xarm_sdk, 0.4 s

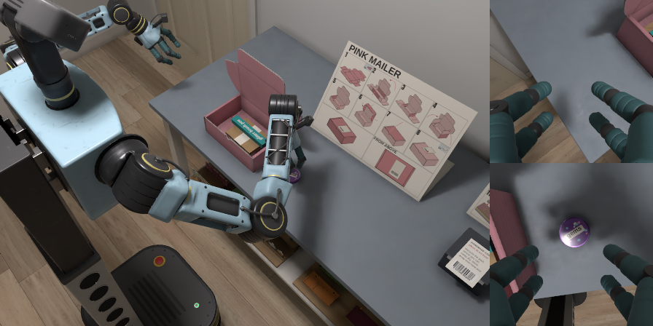R 502 -199 903, 7 -1 -100, -16 -99 0, 64, tips 18 -41 131, 19 40 131, -19 41 131, -19 -40 131. L 504 334 967, 49 -34 -81, -58 -82 0, 39, tips 19 28 131, 19 -28 131, -19 -28 131, -19 28 131. Base. Camera -100 -770 1981, 37 47 -80, 75 -66 -4
right.set_servo_cartesian([502.3, -198.7, 902.6, -179.9, -4.0, -9.3])
right.set_gripper_position(491)
right.move_thumb(18.2, -40.6, 131.0)
right.move_index(18.6, 40.0, 131.1)
right.move_middle(-18.6, 40.6, 130.8)
right.move_ring(-18.6, -40.0, 131.0)
left.set_servo_cartesian([503.7, 334.2, 966.7, -179.7, -36.4, -35.3])
left.set_gripper_position(299)
left.move_thumb(18.9, 27.8, 131.1)
left.move_index(18.6, -27.8, 130.9)
left.move_middle(-18.6, -27.9, 130.9)
left.move_ring(-18.6, 27.8, 130.5)
base.move(0.0, 0.0, 0.0)

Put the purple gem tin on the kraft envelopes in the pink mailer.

right.set_servo_cartesian([524.5, -204.0, 857.9, -180.1, -3.0, -14.8])
right.set_gripper_position(494)
right.move_thumb(18.2, -40.8, 131.0)
right.move_index(18.6, 40.3, 131.1)
right.move_middle(-18.6, 40.9, 130.8)
right.move_ring(-18.6, -40.2, 131.0)
left.set_servo_cartesian([503.6, 334.2, 966.7, -179.7, -36.4, -35.4])
left.set_gripper_position(302)
left.move_thumb(18.9, 27.9, 131.2)
left.move_index(18.6, -27.5, 130.8)
left.move_middle(-18.6, -27.5, 130.9)
left.move_ring(-18.6, 28.0, 130.6)
base.move(0.0, -0.2, 0.0)
